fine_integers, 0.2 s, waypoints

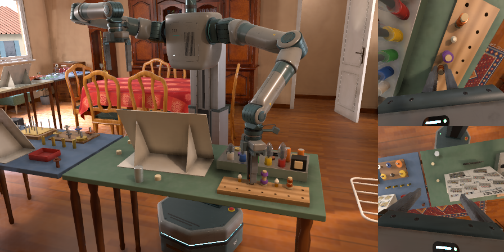R 512 -103 1236, 0 0 -100, 0 100 0, 128. L 496 585 840, 0 0 -100, 69 72 0, 21. Base. Camera 1522 1029 1394, -78 -56 -29, -58 81 -2
51167,-10339,123552,-5,-31397,32,12800,49565,58482,84039,-11752,-29115,-23,2064,0,0,0

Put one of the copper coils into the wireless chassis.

51194,-10330,123542,-5,-31403,34,12800,49536,58564,85878,-11755,-29111,-32,49,0,4,3
